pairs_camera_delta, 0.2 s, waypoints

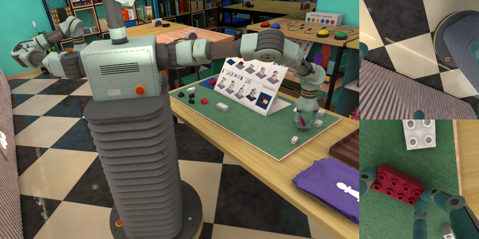R 553 27 1130, 10 85 52, -18 53 -83, 42, tips 0 -69 146, 6 6 148, -6 6 148. L -507 -273 1394, 10 85 52, 100 -8 -5, 142, tips 0 82 147, 71 -41 147, -71 -41 147. Base. Camera 702, -10 -85 -52

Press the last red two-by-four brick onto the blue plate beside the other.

R: position x=+0 y=-1 z=-1 grip=+2 thumb thumb_x=+0 thumb_y=+36 thumb_z=-2 index index_x=-30 index_y=-21 index_z=-30 middle middle_x=+32 middle_y=-21 middle_z=-30 | L: position x=+0 y=+0 z=+0 rotation rx=+0.1 ry=+0.0 rz=+0.0 | base forward=+0 left=+0 turn_left=+0.0
